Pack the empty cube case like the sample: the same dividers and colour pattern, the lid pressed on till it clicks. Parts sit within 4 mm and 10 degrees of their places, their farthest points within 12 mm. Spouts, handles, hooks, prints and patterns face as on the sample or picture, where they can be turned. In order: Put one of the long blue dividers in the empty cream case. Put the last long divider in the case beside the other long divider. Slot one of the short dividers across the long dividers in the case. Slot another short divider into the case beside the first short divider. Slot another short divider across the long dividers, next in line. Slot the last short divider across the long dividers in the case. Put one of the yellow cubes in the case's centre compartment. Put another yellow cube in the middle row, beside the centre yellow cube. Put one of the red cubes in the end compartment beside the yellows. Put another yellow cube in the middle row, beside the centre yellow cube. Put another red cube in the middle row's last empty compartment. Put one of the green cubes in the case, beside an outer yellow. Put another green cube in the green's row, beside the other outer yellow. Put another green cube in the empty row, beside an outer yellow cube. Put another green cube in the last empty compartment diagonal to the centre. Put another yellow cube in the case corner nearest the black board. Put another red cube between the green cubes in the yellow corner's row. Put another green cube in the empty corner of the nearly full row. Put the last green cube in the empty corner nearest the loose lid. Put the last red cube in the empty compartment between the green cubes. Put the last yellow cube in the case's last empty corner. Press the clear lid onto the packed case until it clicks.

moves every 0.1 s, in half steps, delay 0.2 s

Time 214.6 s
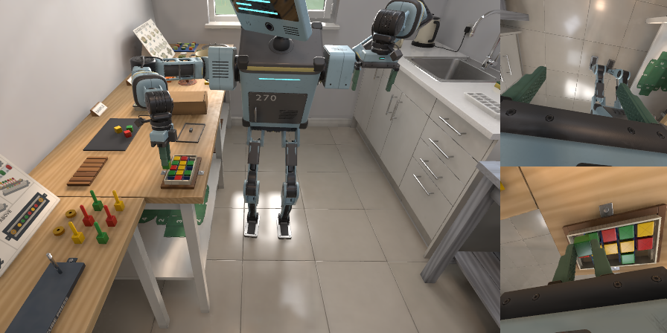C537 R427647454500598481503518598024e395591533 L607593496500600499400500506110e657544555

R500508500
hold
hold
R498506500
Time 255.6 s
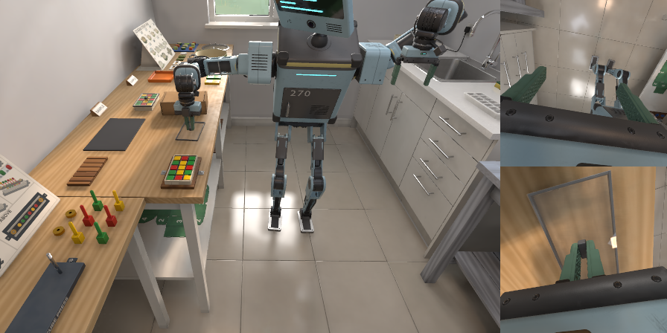C537 R432659541500600500600500492011e433613616 L648593510500600499400500506110e698545570

R503442430500498498500
R503462406500496498500
R505480395498496498500
R504494393496498498500
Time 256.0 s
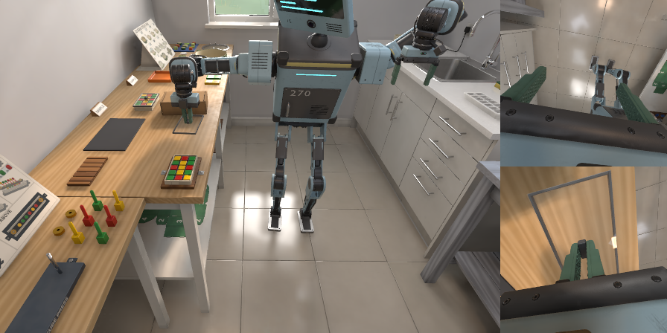C537 R433646530501600500600499493011e430610607 L648593510500600499400500506110e698545570

R504498391496498498500
R504500391496498498500
R504502391496496496500
R504502391e513466401
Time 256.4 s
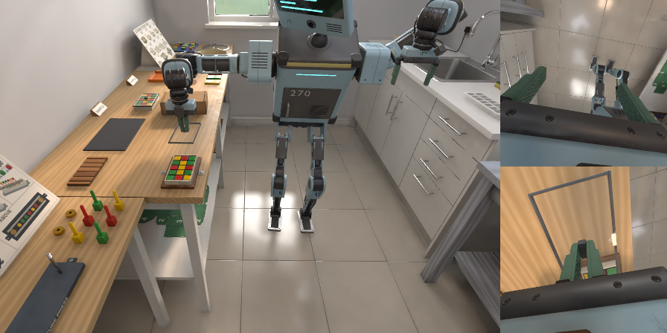C537 R434645507503600499600497495011e426600586 L648593510500600499400500506110e698545570

R504502391498498498500e523472396
R504504391498496498500e529482402
R505506395496496498500
R504514412496498498500
